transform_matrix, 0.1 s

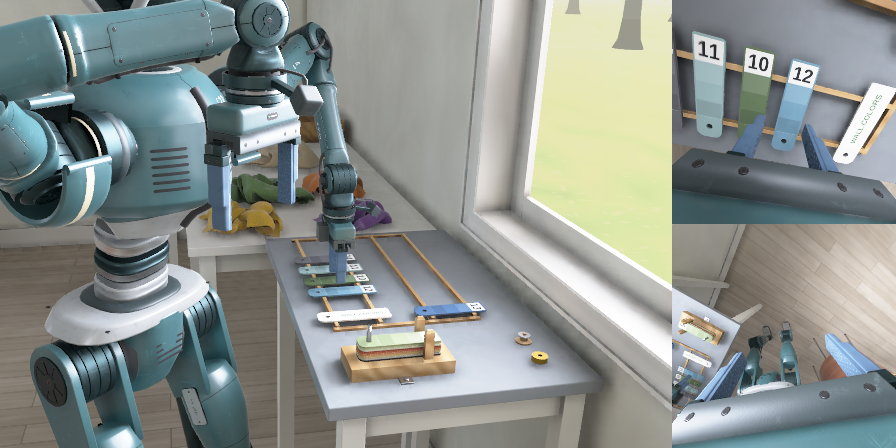R 377 -179 412, 0 0 -100, 0 -100 0, 110. L 119 433 53, 1 0 -100, 71 -71 0, 52. Base. Camera 869 -810 668, -49 81 -33, 85 53 3
right matrix: 1.000 0.000 0.000 0.377 0.000 -1.000 0.001 -0.179 0.000 -0.001 -1.000 0.412; gripper: 0.110
left matrix: 0.707 0.707 0.005 0.119 0.707 -0.707 -0.002 0.433 0.002 0.005 -1.000 0.053; gripper: 0.052
base: 0.000 0.000 0.000

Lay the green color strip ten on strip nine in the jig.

right matrix: 1.000 0.000 0.000 0.376 0.000 -1.000 0.001 -0.179 0.000 -0.001 -1.000 0.412
left matrix: 0.702 0.712 0.005 0.089 0.712 -0.702 -0.002 0.460 0.002 0.005 -1.000 0.043
